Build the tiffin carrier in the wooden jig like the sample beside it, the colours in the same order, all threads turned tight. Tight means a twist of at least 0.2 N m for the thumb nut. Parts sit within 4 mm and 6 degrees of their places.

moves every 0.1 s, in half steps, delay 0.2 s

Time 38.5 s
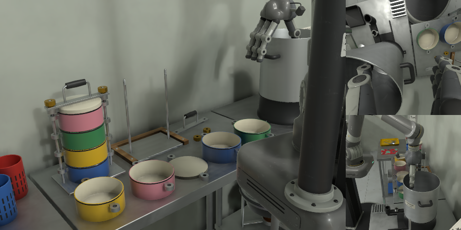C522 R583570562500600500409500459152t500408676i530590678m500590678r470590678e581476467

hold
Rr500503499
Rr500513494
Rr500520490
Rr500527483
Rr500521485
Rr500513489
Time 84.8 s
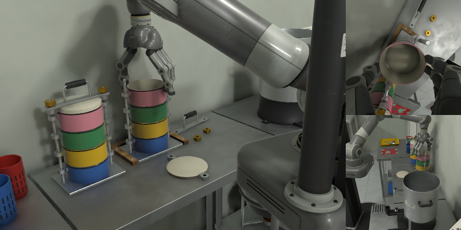C522 R475583524501600499593499462112t500429676i530560678m500564678r470595676e495508428

Rt500513503i500494502m500491502r500499501
Rt500502504i500505503m500503504r500498501
Rt500486501i500521501m500512503r500497501
Rt500479499i500526499m500523499r500497501
Ri500517499r500498501
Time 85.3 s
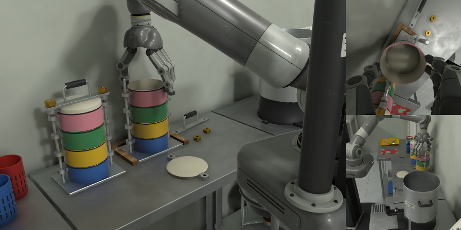C522 R475582524500600499593499463116t500428678i530565680m500568680r470593677e495508428

Ri500509498m500512497
Rt500495499i500505499m500505499
Rt500498499i500504499
R500494500t500504499i500497499m500495500r500495500
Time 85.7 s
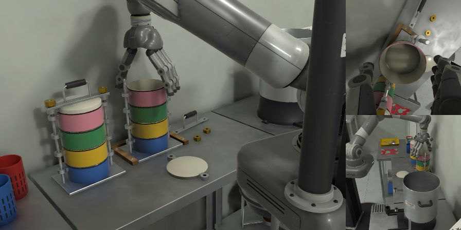C522 R475583524501600499593499462152t500409677i530587679m500588678r470591678e495508428

R500472500t500512500i500488500m500488500r500488500
R503448499500494500500t500505502i500498501m500497501r500497501
R517432489500470500500t500500499i500500499m500499499r500500499
R532428474500444500500t500501498i500497499m500497499r500497499
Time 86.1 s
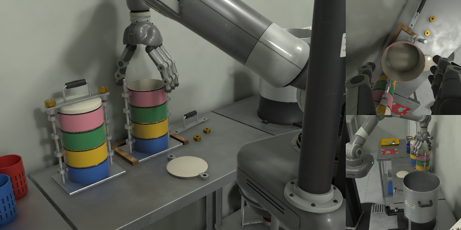C522 R474578524501600499593499463143t500415677i530582679m500582679r470582679e496507428

R549444458500430500500t500501498i500497499m500496499r500497499
R560468446498426499500t500503499i500497500m500497500r500496500
R563496441498426499500t500504502i500497501m500497501r500497501
R563518441498424499500t500514504i500492502m500492502r500492502
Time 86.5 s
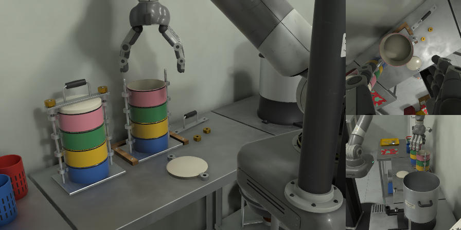C522 R483565517500600500600500506141t500416676i530581678m500580678r470581678e509492423

R558540442498424499500t500501500i500499500m500499500r500499500
R550554447498426499500t500508501i500497500m500496500r500496500
R541566456498426499500t500496498i500503499m500504499r500503499e565468501
R532576465500426500500
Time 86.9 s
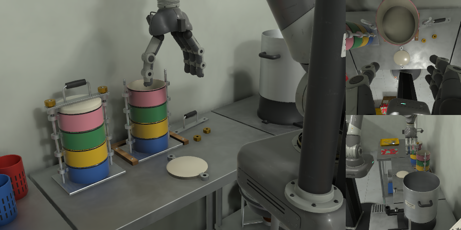C522 R496571504500600500579500561130t500422678i530577679m500576679r470576679e530477416

R522584475500426500500t500495498
R516586483500426500500
R511588488500426500500
R507590490500426500500
